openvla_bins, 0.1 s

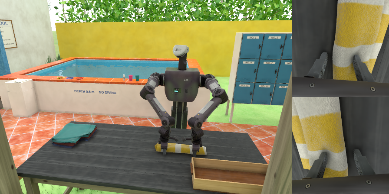R 142 398 1476, 6 78 63, -15 63 -77, 53. L 359 407 1450, 6 78 63, 15 -63 77, 51. Base. Camera 898, -1 -94 -34

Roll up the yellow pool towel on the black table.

128 128 128 128 128 128 109 128 128 128 128 128 128 104 128 128 128
